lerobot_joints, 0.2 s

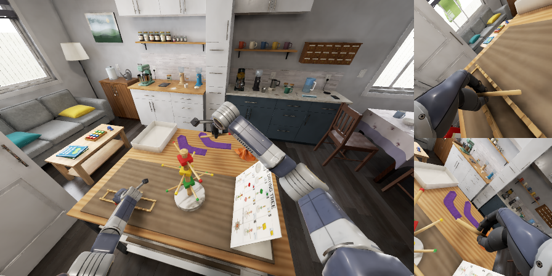R joints 10 74 -56 73 28 -81 38, 664 -40 1317, 19 -4 -98, 98 11 18, 6, tips 14 37 124, 24 57 125, 6 57 125, -10 43 56, -22 42 51. L joints 39 33 -43 40 -28 -48 82, 554 478 912, 7 15 -99, -45 -87 -17, 0, tips 15 -42 124, 24 -51 126, 6 -51 124, -10 -40 59, -21 -40 53. Torso joints 837. Base. Head 0 37. Camera 122 1 1712, 79 0 -61, 0 -100 0
{"right_j1.pos": 10.3, "right_j2.pos": 73.9, "right_j3.pos": -55.6, "right_j4.pos": 72.8, "right_j5.pos": 27.7, "right_j6.pos": -81.4, "right_j7.pos": 38.0, "right_grip.pos": 6, "right_thumb_x.pos": 14.2, "right_thumb_y.pos": 36.6, "right_thumb_z.pos": 123.5, "right_index_x.pos": 24.4, "right_index_y.pos": 57.0, "right_index_z.pos": 124.7, "right_middle_x.pos": 6.4, "right_middle_y.pos": 57.5, "right_middle_z.pos": 125.0, "right_ring_x.pos": -10.0, "right_ring_y.pos": 43.0, "right_ring_z.pos": 55.8, "right_little_x.pos": -21.8, "right_little_y.pos": 41.8, "right_little_z.pos": 50.6, "left_j1.pos": 38.5, "left_j2.pos": 32.8, "left_j3.pos": -43.3, "left_j4.pos": 40.5, "left_j5.pos": -27.6, "left_j6.pos": -48.0, "left_j7.pos": 82.0, "left_grip.pos": 0, "left_thumb_x.pos": 14.7, "left_thumb_y.pos": -41.9, "left_thumb_z.pos": 123.7, "left_index_x.pos": 23.5, "left_index_y.pos": -51.1, "left_index_z.pos": 125.7, "left_middle_x.pos": 6.5, "left_middle_y.pos": -51.1, "left_middle_z.pos": 124.2, "left_ring_x.pos": -9.7, "left_ring_y.pos": -40.1, "left_ring_z.pos": 58.6, "left_little_x.pos": -21.4, "left_little_y.pos": -39.8, "left_little_z.pos": 53.0, "t1.pos": 837.2, "forward.pos": 0.0, "left.pos": 0.0, "turn_left.pos": 0.0, "pan.pos": 0.0, "tilt.pos": 37.2}

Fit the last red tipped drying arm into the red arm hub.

{"right_j1.pos": 10.3, "right_j2.pos": 73.9, "right_j3.pos": -55.6, "right_j4.pos": 72.8, "right_j5.pos": 27.7, "right_j6.pos": -81.4, "right_j7.pos": 38.0, "right_grip.pos": 0, "right_thumb_x.pos": 15.2, "right_thumb_y.pos": 46.7, "right_thumb_z.pos": 120.1, "right_index_x.pos": 22.9, "right_index_y.pos": 53.0, "right_index_z.pos": 123.5, "right_middle_x.pos": 6.0, "right_middle_y.pos": 52.9, "right_middle_z.pos": 122.8, "right_ring_x.pos": -10.3, "right_ring_y.pos": 42.4, "right_ring_z.pos": 56.1, "right_little_x.pos": -21.0, "right_little_y.pos": 41.0, "right_little_z.pos": 51.3, "left_j1.pos": 40.2, "left_j2.pos": 31.8, "left_j3.pos": -42.8, "left_j4.pos": 45.7, "left_j5.pos": -26.5, "left_j6.pos": -50.9, "left_j7.pos": 78.1, "left_grip.pos": 0, "left_thumb_x.pos": 14.7, "left_thumb_y.pos": -39.9, "left_thumb_z.pos": 123.7, "left_index_x.pos": 23.5, "left_index_y.pos": -55.1, "left_index_z.pos": 125.7, "left_middle_x.pos": 6.5, "left_middle_y.pos": -54.0, "left_middle_z.pos": 124.2, "left_ring_x.pos": -9.8, "left_ring_y.pos": -40.2, "left_ring_z.pos": 59.7, "left_little_x.pos": -21.3, "left_little_y.pos": -39.9, "left_little_z.pos": 54.1, "t1.pos": 837.2, "forward.pos": -0.1, "left.pos": 0.0, "turn_left.pos": 0.0, "pan.pos": 0.1, "tilt.pos": 37.3}
